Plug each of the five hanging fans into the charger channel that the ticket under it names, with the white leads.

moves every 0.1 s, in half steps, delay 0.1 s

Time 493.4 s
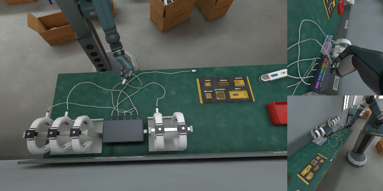C570 R468696348474571434591495459002t513535624i516559625m507545564e440576423

R585500536499482498500
R585500536499484496500
R585500536501484496500
R585500536501484497500t500507498i500493498
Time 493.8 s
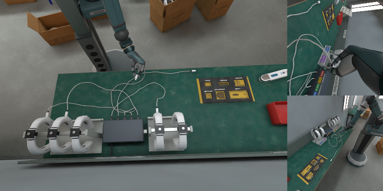C570 R488696356485571431596493472002t513535624i516559625m507545565e449577427

R585500536501484497500t500506498i500494498
R585500536499484498500
R585500536499484498500t501506498i501494498
R583500539501484497500
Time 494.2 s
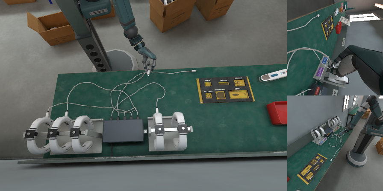C570 R503696362493571430598492482002t513535624i516559625m507545565e455578430

R580500536501486496500
R551500524
R520500511499496498500
hold
